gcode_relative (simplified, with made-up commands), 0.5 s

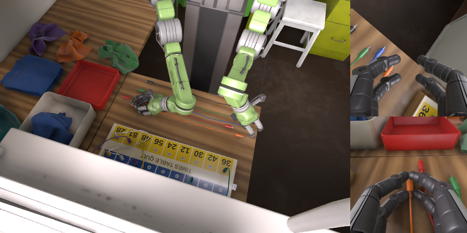R 419 -217 28, 0 -88 -47, -100 0 0, 0, tips 18 -6 148, 18 7 148, -18 13 148, -18 -7 147. L 430 285 120, -2 52 -86, 76 56 32, 26, tips 18 21 147, 18 -21 146, -18 -21 147, -18 21 147. Base. Camera 911 99 942, -46 -13 -88, -30 95 2

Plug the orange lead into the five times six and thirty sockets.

T1 G91 G1 X-0.2 Y1.4 Z20.3 A1.9 B-2.2 C-1.9 S0.0
T1 M100 (thumb) 0.0 2.6 -1.6
T1 M100 (index) 0.0 -2.7 -1.8
T1 M100 (middle) 0.0 -2.7 -1.3
T1 M100 (ring) 0.0 3.7 -1.3
T2 G91 G1 X-1.5 Y-3.6 Z-3.5 A0.6 B0.8 C-0.9 S26.1
